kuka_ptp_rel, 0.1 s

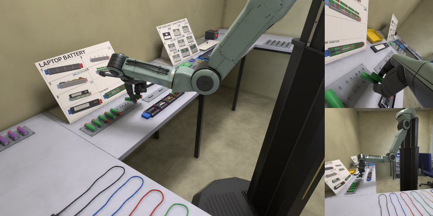R joints 27 23 76 -40 -101 87, 501 -361 820, -5 -3 -100, -53 -85 5, 3, tips 19 40 148, 21 72 150, 8 53 78, -13 50 70. Torso joints 673. Base. Camera 509 555 1334, -13 -84 -54, -99 16 -2

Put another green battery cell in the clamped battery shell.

PTP_REL {A1 1.94, A2 -4.12, A3 5.53, A4 -0.28, A5 4.39, A6 -7.40}
GRIP(0.0)
